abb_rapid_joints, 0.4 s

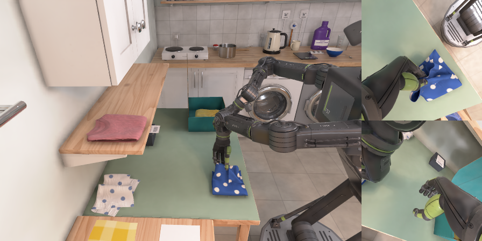R joints 85 53 -98 117 45 -68 76, 495 -192 950, 1 1 -100, 100 -1 1, 46, tips 15 16 125, 21 78 125, 4 78 125, -13 78 122, -28 81 109. L joints 81 -4 -100 53 83 -86 -30, 505 16 885, -1 74 -68, -1 68 74, 0, tips 17 -41 125, 22 -54 127, 5 -49 127, -12 -47 122, -27 -49 109. Torso joints 459. Base. Camera 648 851 1625, 6 -86 -51, -100 -5 -3
T_ROB_R: MoveAbsJ [84.7,52.7,-97.9,117.1,44.5,-67.9,76.5], vmax, fine, tool0;
T_ROB_R: g_MoveTo 46.4;
T_ROB_R: Set_thumb [15.3,16.5,124.7];
T_ROB_R: Set_index [21.2,77.7,125.1];
T_ROB_R: Set_middle [3.7,78.0,125.1];
T_ROB_R: Set_ring [-12.6,78.3,121.7];
T_ROB_R: Set_little [-27.8,80.8,108.9];
T_ROB_L: MoveAbsJ [80.7,-4.2,-100.4,52.8,82.9,-85.6,-30.4], vmax, fine, tool0;
T_ROB_L: g_MoveTo 0.0;
T_ROB_L: Set_thumb [16.8,-41.0,125.1];
T_ROB_L: Set_index [21.9,-53.9,126.7];
T_ROB_L: Set_middle [5.0,-49.3,126.8];
T_ROB_L: Set_ring [-12.2,-47.3,122.0];
T_ROB_L: Set_little [-27.4,-48.7,109.2];
Set_torso [459.5];
Set_base [0.0,0.0,0.0];

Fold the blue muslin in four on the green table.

T_ROB_R: MoveAbsJ [84.8,52.7,-97.9,117.2,44.7,-68.0,76.4], vmax, fine, tool0;
T_ROB_R: g_MoveTo 46.5;
T_ROB_R: Set_thumb [15.4,16.3,124.7];
T_ROB_R: Set_index [21.5,77.4,125.3];
T_ROB_R: Set_middle [3.8,78.2,125.1];
T_ROB_R: Set_ring [-12.6,77.9,121.7];
T_ROB_R: Set_little [-27.7,81.3,108.9];
T_ROB_L: MoveAbsJ [80.7,-0.3,-96.0,58.0,80.9,-87.1,-29.8], vmax, fine, tool0;
T_ROB_L: Set_thumb [20.4,-81.3,102.2];
T_ROB_L: Set_index [18.6,-28.4,114.3];
T_ROB_L: Set_middle [4.9,-36.0,119.1];
T_ROB_L: Set_ring [-12.2,-47.8,121.9];
T_ROB_L: Set_little [-27.5,-48.6,109.2];
Set_torso [458.6];
Set_base [-0.1,0.0,0.0];
